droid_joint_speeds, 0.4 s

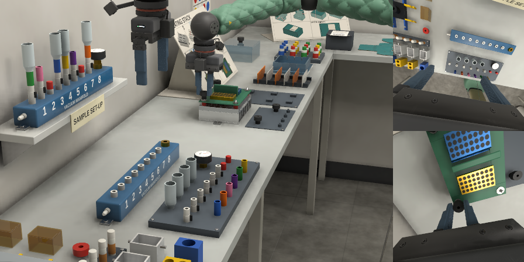R joints 94 38 -98 101 -89 84 -23, 785 -111 93, 0 0 -100, -100 7 0, 25. L joints -20 121 21 101 118 -82 21, 693 556 329, 0 0 -100, 0 -100 0, 110. Torso joints 638. Base. Camera 195 1803 678, 29 -90 -34, -95 -31 0

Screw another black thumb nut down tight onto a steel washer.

[0.03, 0.00, -0.03, 0.00, 0.02, -0.01, 2.07, 0.86, 0.00, 0.00, 0.00, 0.00, 0.00, -0.01, 0.00, 0.00, -0.004, 0.000, 0.000, 0.000]
